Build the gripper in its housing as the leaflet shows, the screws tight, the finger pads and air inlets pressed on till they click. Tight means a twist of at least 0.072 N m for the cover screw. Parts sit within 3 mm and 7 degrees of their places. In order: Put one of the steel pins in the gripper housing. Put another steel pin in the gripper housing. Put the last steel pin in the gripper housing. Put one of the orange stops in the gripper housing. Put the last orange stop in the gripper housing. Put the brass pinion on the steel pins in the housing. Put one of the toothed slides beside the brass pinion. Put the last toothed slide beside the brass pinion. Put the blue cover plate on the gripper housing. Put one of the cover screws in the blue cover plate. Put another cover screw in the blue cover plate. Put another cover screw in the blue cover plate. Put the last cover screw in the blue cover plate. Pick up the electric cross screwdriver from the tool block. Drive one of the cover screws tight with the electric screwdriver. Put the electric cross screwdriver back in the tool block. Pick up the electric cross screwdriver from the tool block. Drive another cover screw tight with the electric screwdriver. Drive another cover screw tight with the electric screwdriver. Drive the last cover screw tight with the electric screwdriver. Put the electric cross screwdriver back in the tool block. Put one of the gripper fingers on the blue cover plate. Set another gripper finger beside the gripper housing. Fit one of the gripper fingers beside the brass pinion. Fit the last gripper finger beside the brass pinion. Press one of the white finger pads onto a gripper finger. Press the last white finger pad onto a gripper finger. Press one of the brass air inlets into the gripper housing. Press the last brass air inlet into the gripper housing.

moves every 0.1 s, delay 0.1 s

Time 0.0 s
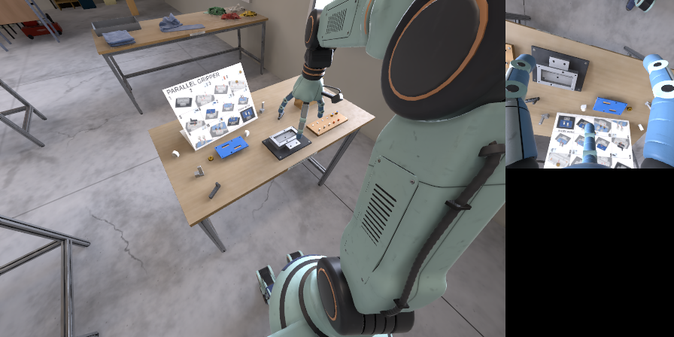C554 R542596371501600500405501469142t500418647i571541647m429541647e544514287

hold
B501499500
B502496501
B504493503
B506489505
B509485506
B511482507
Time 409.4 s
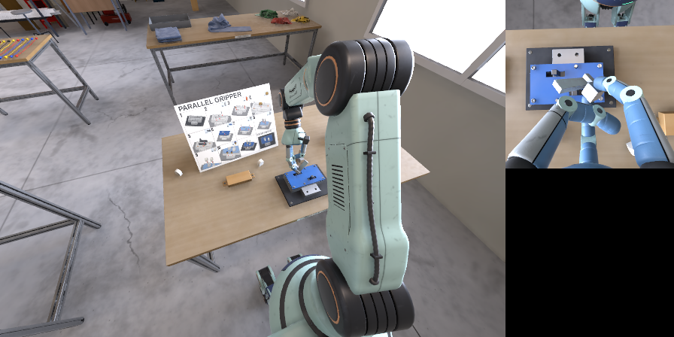C554 R543637353522581446407534514025t500528602i515506649m484506649e536536317

R491508521508496484500
R489509522510497486500
R488511523511497486500
R485513523512497487500
R484516523513497488500
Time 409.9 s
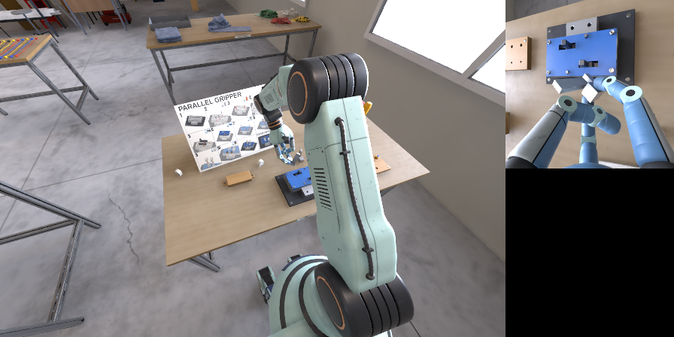C554 R538642366548579462420557517025t500528602i515506649m484506649e526544321

R484523521512497489500
R486530518511497491500
R491527511507498495500
R497520504503499498500
R500510500
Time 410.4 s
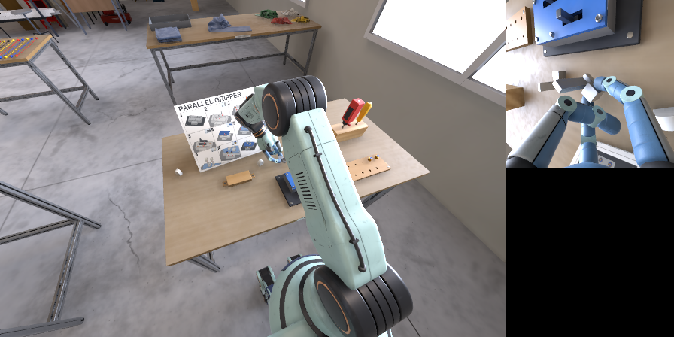C554 R532653375562576478429566524025t500528602i515506649m484506649e519553325

R500503499
hold
hold
R500503500500501499500
R500506500500501498500
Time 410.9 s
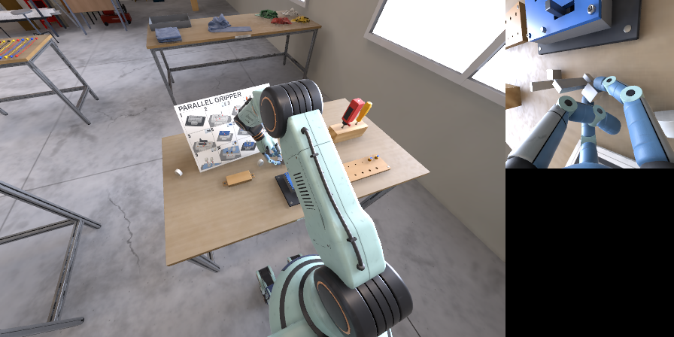C554 R532656376562575479429566525025t500528602i516506649m484506649e518555326

R500506500499501498500
R500504500
R500504500
R500504499
hold
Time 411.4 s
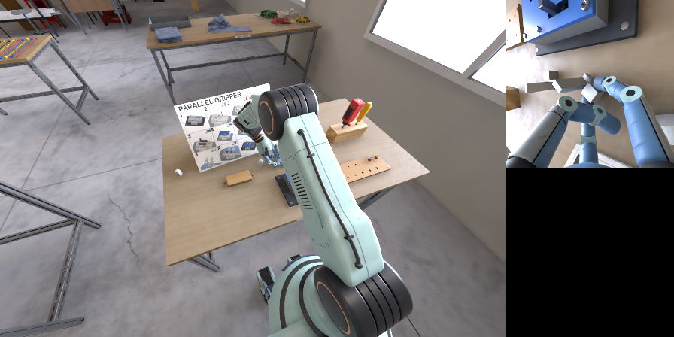C554 R532659376563574477431567525025t500528602i516506649m484506649e517558327

hold
hold
Ri505503499m495503499
hold
hold
Ri506504500m494504500
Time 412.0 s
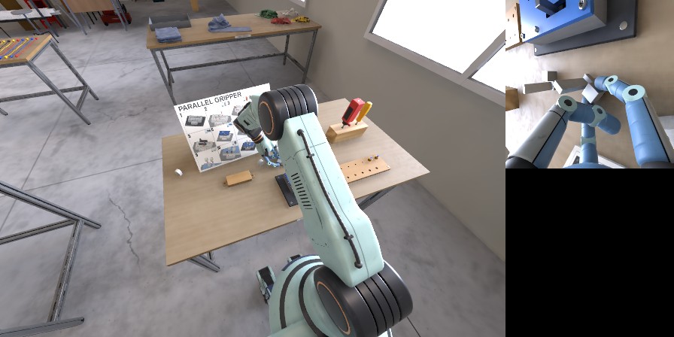C554 R532659375563574477431567525029t500528602i518507648m482507648e517558327

Ri504504500m496504500
Ri503504499m498504499
Ri501503499
hold
Ri500501499m500501499
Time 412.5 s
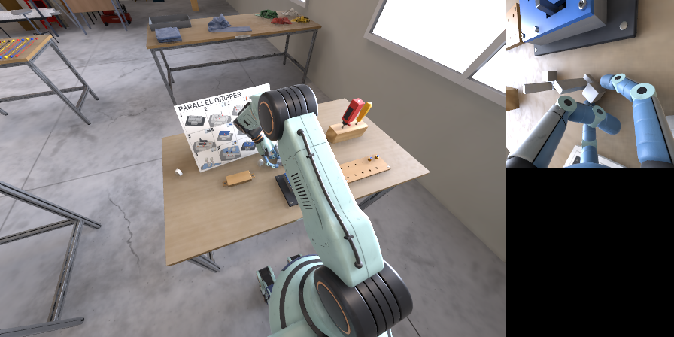C554 R532659375563574477431567525037t500528602i523512647m477512647e517558327

hold
hold
R500494500
R500487500500501500500
R500479500502503500500
